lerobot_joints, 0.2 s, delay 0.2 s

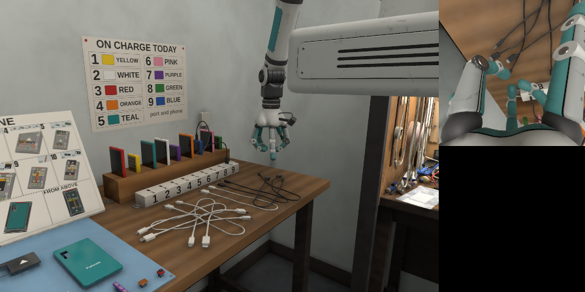R joints 33 52 102 1 25 -55, 494 -277 103, 1 0 -100, 94 35 1, 21, tips 0 -18 132, 110 -35 132, 11 15 132, -11 15 132, -113 -37 129. Torso joints 851. Base. Camera -31 560 354, 65 -72 -23, -74 -67 -1
{"j1.pos": 32.9, "j2.pos": 52.1, "j3.pos": 102.4, "j4.pos": 1.4, "j5.pos": 24.9, "j6.pos": -54.7, "grip.pos": 13, "thumb_x.pos": 0.0, "thumb_y.pos": -18.1, "thumb_z.pos": 132.5, "index_x.pos": 110.1, "index_y.pos": -35.5, "index_z.pos": 131.8, "middle_x.pos": 10.9, "middle_y.pos": 15.1, "middle_z.pos": 132.1, "ring_x.pos": -10.7, "ring_y.pos": 14.8, "ring_z.pos": 132.2, "little_x.pos": -113.1, "little_y.pos": -36.6, "little_z.pos": 129.0, "t1.pos": 850.6, "forward.pos": 0.0, "left.pos": 0.0, "turn_left.pos": 0.0}

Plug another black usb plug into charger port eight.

{"j1.pos": 32.7, "j2.pos": 54.5, "j3.pos": 100.5, "j4.pos": 0.3, "j5.pos": 25.0, "j6.pos": -55.2, "grip.pos": 13, "thumb_x.pos": 0.0, "thumb_y.pos": -18.5, "thumb_z.pos": 132.3, "index_x.pos": 113.3, "index_y.pos": -36.6, "index_z.pos": 128.6, "middle_x.pos": 10.9, "middle_y.pos": 15.5, "middle_z.pos": 131.8, "ring_x.pos": -10.6, "ring_y.pos": 14.7, "ring_z.pos": 132.1, "little_x.pos": -113.2, "little_y.pos": -36.5, "little_z.pos": 129.1, "t1.pos": 850.6, "forward.pos": 0.0, "left.pos": 0.0, "turn_left.pos": 0.0}
